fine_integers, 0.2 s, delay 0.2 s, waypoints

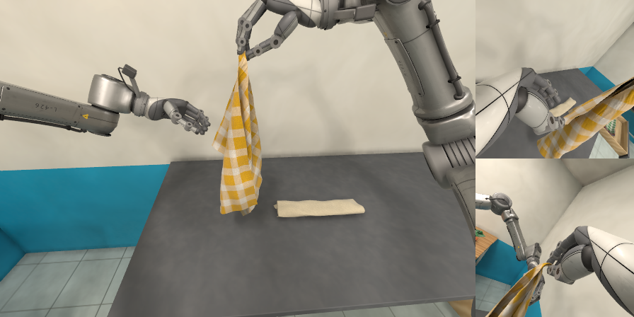R 595 -67 1386, 17 63 -76, 19 74 65, 0, tips 18 46 133, 25 61 135, 6 62 135, -11 56 131. L 647 54 1201, -48 -74 -47, -86 50 11, 28, tips 15 -28 134, 25 -72 135, 6 -73 135, -11 -74 131. Base. Head -5 32. Camera 146 -8 1410, 84 -7 -53, -9 -100 0
59511,-6709,138575,3635,28445,10429,0,1794,4637,13311,2538,6140,13546,585,6165,13501,-1124,5559,13132,64730,5403,120136,11102,-17851,5358,2839,1487,-2819,13427,2479,-7244,13516,634,-7312,13522,-1105,-7383,13114,0,0,0,-857,5596

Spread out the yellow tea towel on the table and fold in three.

59493,-6724,138596,3720,28502,10386,0,1985,6975,12203,2199,4568,12923,597,5450,13181,-1128,5691,13135,64249,4412,119507,11099,-17857,5358,2706,1473,-2835,13426,2453,-7379,13519,734,-7312,13522,-1105,-7283,13114,43,40,1,-801,5729
